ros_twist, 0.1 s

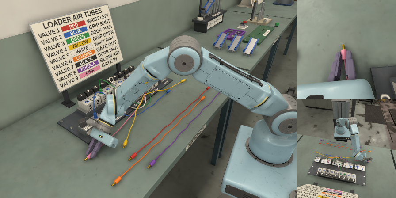R 630 369 864, 9 78 -62, 99 -12 0, 12. Base. Camera 160 735 1472, 42 -71 -57, -87 -49 -3

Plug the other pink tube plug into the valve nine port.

twist: {linear: {x: 0.000, y: -0.011, z: 0.080}, angular: {x: -0.05, y: 0.02, z: 0.04}}
gripper: {position: 0.000}
cmd_vel: {linear: {x: 0.000, y: 0.000}, angular: {z: 0.00}}
